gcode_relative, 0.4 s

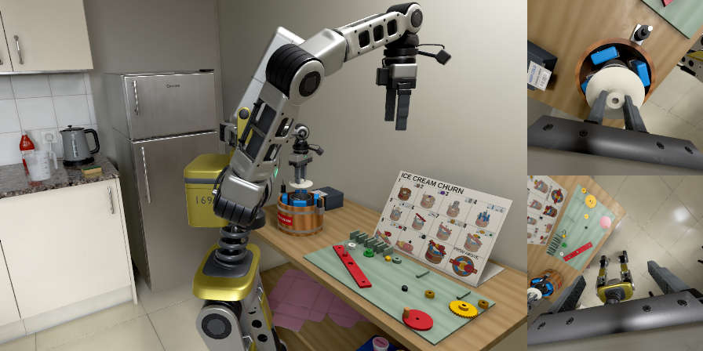R 391 -100 575, 0 0 -100, 0 -100 0, 110. L 164 546 217, 0 0 -100, -55 -84 0, 29. Base. Camera 204 -955 712, -13 95 -30, 99 12 -2

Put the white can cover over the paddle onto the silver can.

T2 G91 G1 X-0.9 Y0.7 Z-39.9 A0.0 B0.0 C0.0 S0.0
